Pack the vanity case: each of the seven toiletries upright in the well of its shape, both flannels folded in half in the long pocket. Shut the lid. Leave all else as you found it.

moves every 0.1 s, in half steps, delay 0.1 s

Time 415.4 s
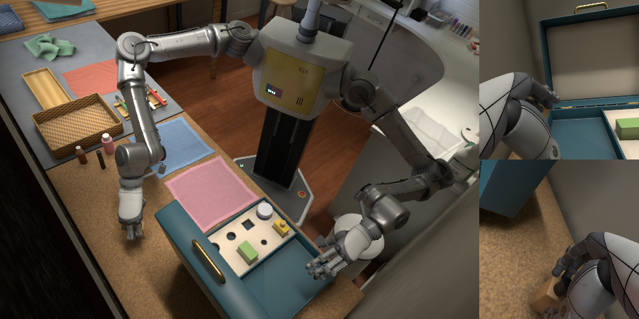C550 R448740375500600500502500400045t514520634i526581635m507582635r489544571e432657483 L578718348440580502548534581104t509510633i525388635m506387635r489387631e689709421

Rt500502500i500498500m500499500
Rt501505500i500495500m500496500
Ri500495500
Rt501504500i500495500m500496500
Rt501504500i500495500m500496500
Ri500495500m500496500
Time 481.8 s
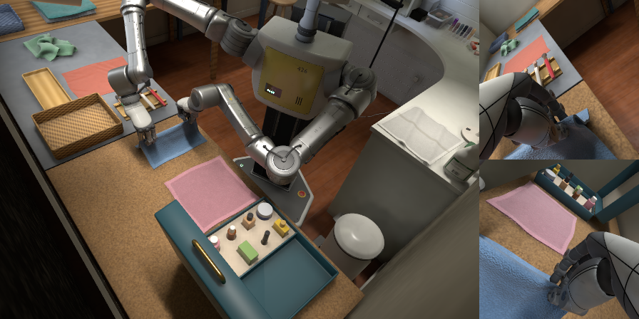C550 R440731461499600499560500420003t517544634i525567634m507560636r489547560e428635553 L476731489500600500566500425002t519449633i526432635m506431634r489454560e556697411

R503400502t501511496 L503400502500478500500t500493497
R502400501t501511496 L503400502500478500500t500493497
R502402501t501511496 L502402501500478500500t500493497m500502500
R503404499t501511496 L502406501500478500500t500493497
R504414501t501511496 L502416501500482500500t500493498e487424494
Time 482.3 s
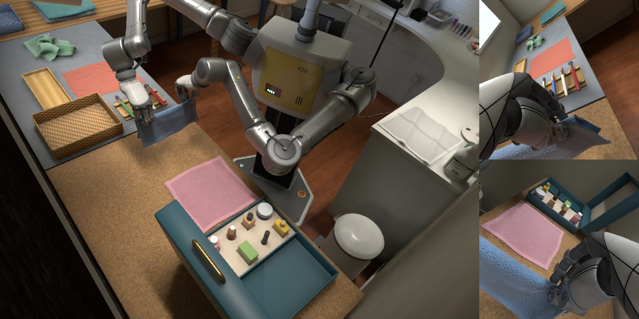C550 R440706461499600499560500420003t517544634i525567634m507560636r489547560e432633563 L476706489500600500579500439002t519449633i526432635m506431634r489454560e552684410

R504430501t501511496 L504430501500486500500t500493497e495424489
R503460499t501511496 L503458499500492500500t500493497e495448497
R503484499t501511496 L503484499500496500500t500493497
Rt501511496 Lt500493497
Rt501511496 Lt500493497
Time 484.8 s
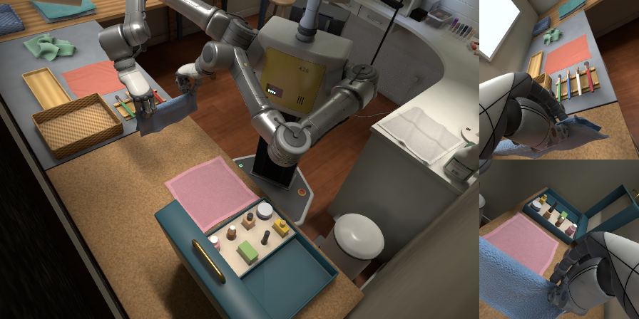C550 R443694457500600499564500423003t517544634i525567634m507560636r489547560e432632560 L478695486500600500586500450002t519450633i526432635m506432634r489454560e555671409

Rt501511496 Lt500492497 B491499558
Rt501510496 Lt500493497 B492499549
Rt501510496 Lt500493497 B494500533
Rt501510496 Lt500493497
Rt501511497 Lt500493498
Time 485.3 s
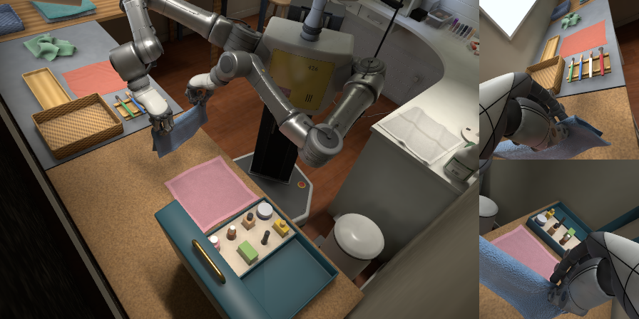C550 R459694437500600500577500436003t517544634i525567634m507559636r489547560e429632538 L488695472500600500594500466002t519450633i526432635m506432634r489454560e577671410

Rt501511497 Lt500493498
Rt501511497 Lt500493497
Rt501510496 Lt500493497
Rt501510496i500498500 Lt500493497
Rt501510496 Lt500493497
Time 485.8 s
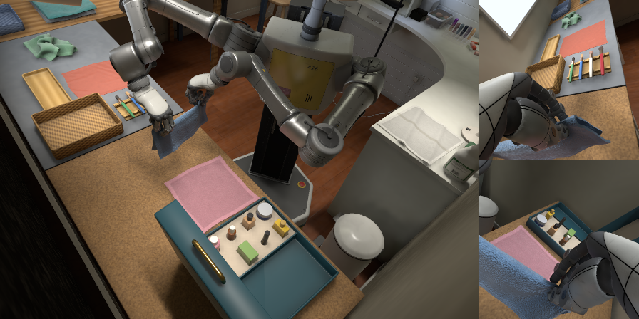C550 R459694437500600500576500436003t518544634i525567634m507560636r489547560e429632537 L488695472500600500594500466002t519449633i526432635m506432634r489454560e578671410

Rt501511496 Lt500493497
Rt501511496 Lt500493497
Rt501511496 Lt500493498
Rt501511496 Lt500493498
Rt501511496 Lt500493497
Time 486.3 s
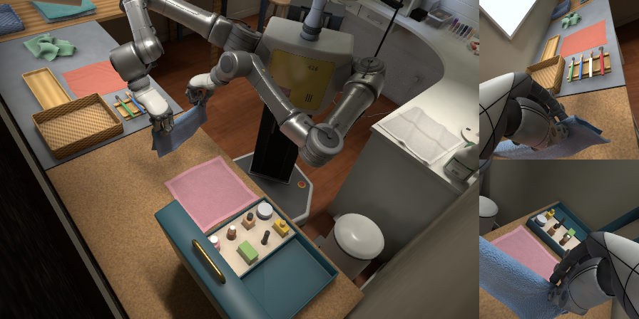C550 R459694437500600500576500436003t518544634i525567634m507559636r489547560e429632537 L488695472500600500594500466001t519449633i526432635m506432634r489454560e578671410

Rt501511496 Lt500493497
Rt501511496 Lt500493497m500502499
Rt501511496 Lt500493497
Rt501511496 Lt500493497
Rt501511496 Lt500493497
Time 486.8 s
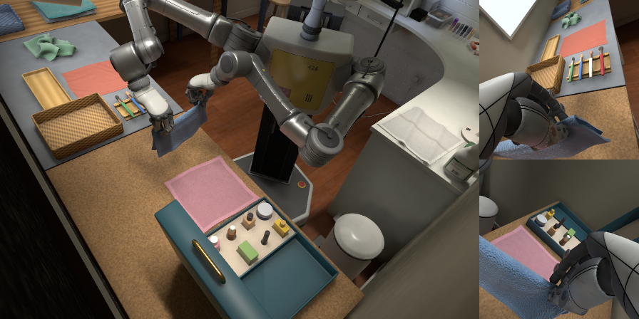C550 R459694437500600500576500436003t518544634i525567634m507559636r489547560e429632537 L488695472500600500594500466001t519449633i526432635m506432634r489454560e578671410

Rt501511496 Lt500493498
Rt501511496 Lt500493498
Rt501511496 Lt500493498
Rt501511496 Lt500493497
Rt501511496 Lt500493497
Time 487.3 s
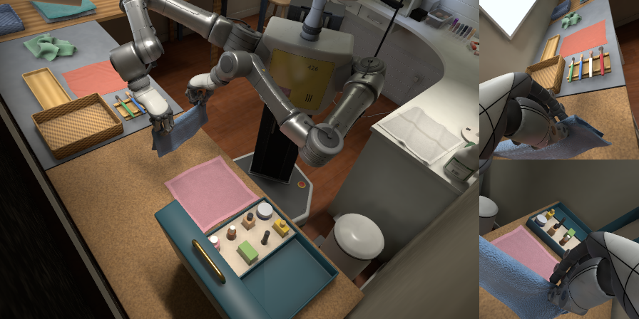C550 R459694437500600500576500436003t518544634i525567634m507559636r489547560e429632537 L488695472500600500594500466001t519449633i526432635m507431634r489454560e578671410

Rt501511496 Lt500493497
Rt501511496 Lt500493497
Rt501511496 Lt500493497
Rt501511496 Lt500493497
R513498487t501511496 L514498485t500493497
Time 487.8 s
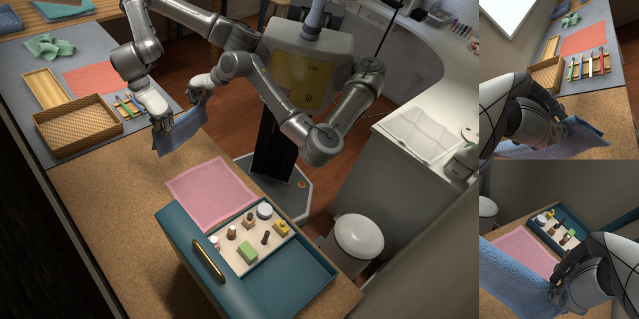C550 R459694437500600500576500436003t518544634i525567634m507559636r489547560e429632537 L488695472500600500594500466001t519449633i526432635m507431634r489454560e578671410

R532498461500502500500t501511496 L534496460500502500500t500493497
R548498438500504500500t501511496 L553496434500504500500t500493497
R557498427500504500500t501511496 L562496421500504500500t500493498e581496457
R558498426500504500500t501511496 L564498420500504500500t500493498i499506499e584490459
R557498427500504500500t501511496 L562498424500504500500t500493498e585498465
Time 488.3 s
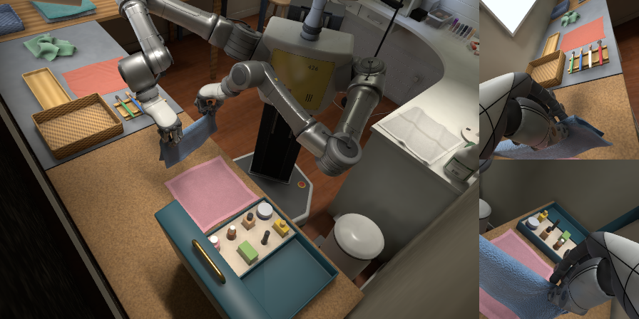C550 R467694426500600500575500434003t518544634i525567634m507559636r489547560e429628525 L497694461500600500593500464001t519449633i526432635m506432634r489454560e590672404

R555498426498506499500t501511496 L562500424500504500500t500493497e580512473
R557496425497506501500t501511496 L562498421498506499500t500492497
R558498426t501511496 L563500419t500492497m500503499
R558498426497504501500t501511496e529480412 L563496419501504498500t500492497
R558498426498504499500t501511496 L563498422501504498500t500492497
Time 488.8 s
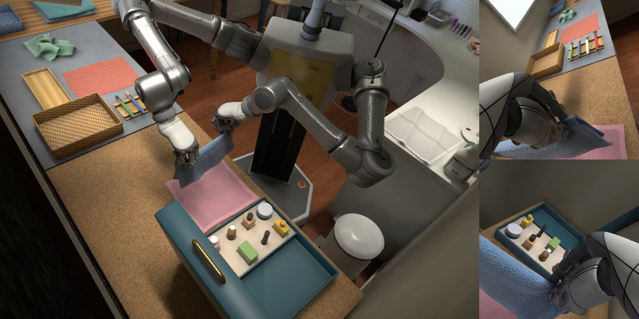C550 R482694405500600501573501431003t517544634i525567634m507559636r489547560e433623502 L514694438499600500592500460001t519449633i526432636m507432634r489454560e611673396

R557496425497506501500t501511496 L562498421500504500500t500492497
R555496426t501511496 L562498421498504499500t500492497
R555498426497504501500t501511496 L562498421498504499500t500492497
R557498427498504499500t501511496e548494416 L562498421498504499500t500492497
R558498426500506500500t501511496 L562498421500504500500t500492497
